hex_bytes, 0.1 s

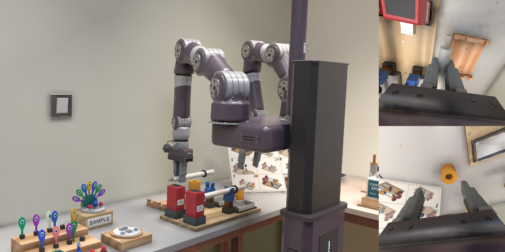R 264 353 1841, -11 98 17, -82 0 -57, 76. L -29 378 1654, 0 100 1, -70 -1 71, 19. Base. Camera 509, 0 10 99, 100 -2 0

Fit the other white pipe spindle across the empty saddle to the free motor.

8008008008008008003067BA7427F3800800800FFF800800800
